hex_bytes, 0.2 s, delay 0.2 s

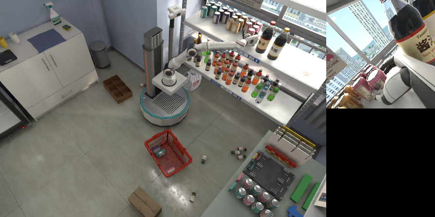R 842 1185 1758, 14 26 96, 99 -3 -14, 59, tips 22 26 176, 34 106 178, 8 107 177, -14 61 80, -31 60 72. Base. Camera 2333, 0 81 59, 100 -1 0

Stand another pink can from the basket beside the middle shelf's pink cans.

8088007F38008008008768037E680280281C8037FF81C802800800800800800800800800800
